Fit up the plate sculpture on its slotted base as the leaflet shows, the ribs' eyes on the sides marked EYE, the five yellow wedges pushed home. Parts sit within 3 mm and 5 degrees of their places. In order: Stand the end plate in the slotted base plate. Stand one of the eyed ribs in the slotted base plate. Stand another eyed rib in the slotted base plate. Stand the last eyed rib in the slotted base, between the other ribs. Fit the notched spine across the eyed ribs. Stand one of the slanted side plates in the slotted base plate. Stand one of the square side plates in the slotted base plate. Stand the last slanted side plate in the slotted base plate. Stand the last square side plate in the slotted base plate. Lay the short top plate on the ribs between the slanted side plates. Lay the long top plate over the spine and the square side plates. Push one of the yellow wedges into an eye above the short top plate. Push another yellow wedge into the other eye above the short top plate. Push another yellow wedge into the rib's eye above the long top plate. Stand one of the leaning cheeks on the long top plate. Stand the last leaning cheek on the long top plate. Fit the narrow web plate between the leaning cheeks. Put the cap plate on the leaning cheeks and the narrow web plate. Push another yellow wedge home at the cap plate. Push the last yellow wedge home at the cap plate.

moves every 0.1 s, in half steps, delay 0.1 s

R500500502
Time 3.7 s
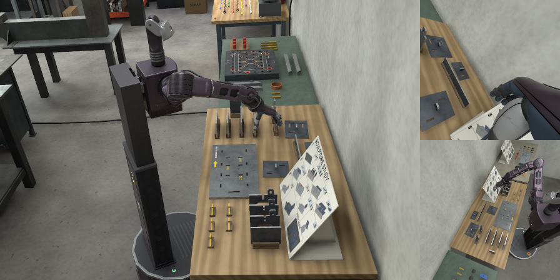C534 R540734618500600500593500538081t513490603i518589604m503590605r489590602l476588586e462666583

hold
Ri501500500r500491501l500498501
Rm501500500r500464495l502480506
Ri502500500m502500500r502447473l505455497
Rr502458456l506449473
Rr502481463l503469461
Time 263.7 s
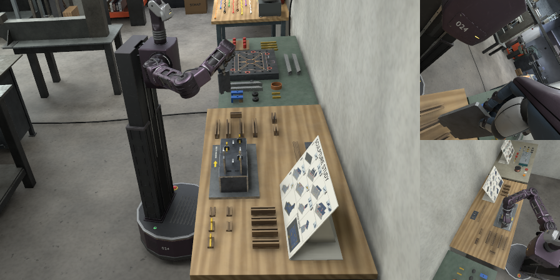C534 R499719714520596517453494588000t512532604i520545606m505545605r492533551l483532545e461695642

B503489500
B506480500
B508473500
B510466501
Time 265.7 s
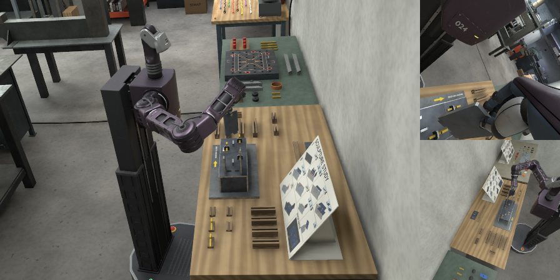C534 R503719615520596518452494587000t512532604i520545606m505545605r492533551l483532545e466695544

B504487500
hold
hold
hold
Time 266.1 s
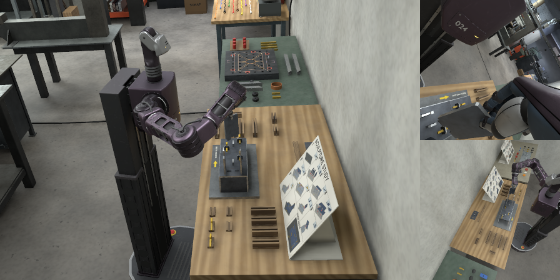C534 R503719614520596517452494587000t512532604i520545606m505545605r492533551l483532545e466695540

hold
hold
hold
hold
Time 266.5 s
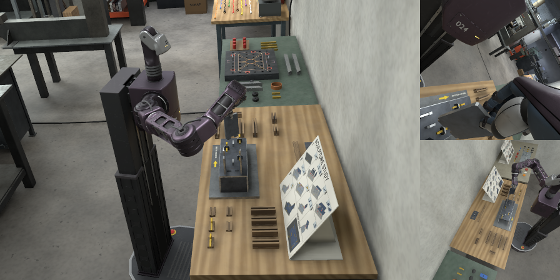C534 R503719613520596518452494587000t512532604i520545606m505545605r492533551l483532545e466695540

hold
R497506503
R497516497
R497528497
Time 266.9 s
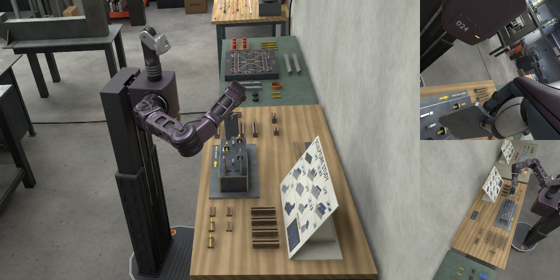C534 R503721613520596517452494587000t512532604i520545606m505545605r492533551l483532545e465696540

R497534499
R497532503
R498524505
R497512503
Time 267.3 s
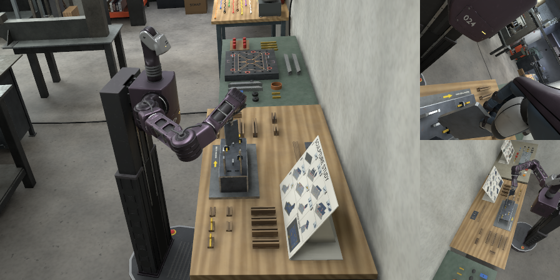C534 R503728613520596517452494587000t512532604i520545606m505545605r492533551l483532545e465700539

hold
R499498503
hold
hold
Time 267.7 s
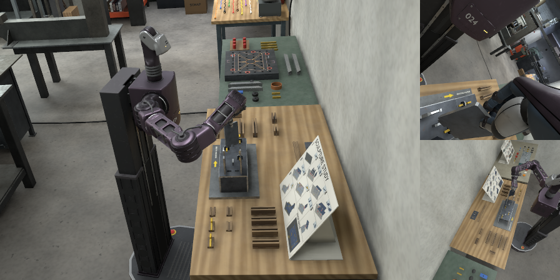C534 R503728613520596517452494587000t512532604i520545606m505545605r492533551l483532545e465700539

hold
hold
hold
R498496505
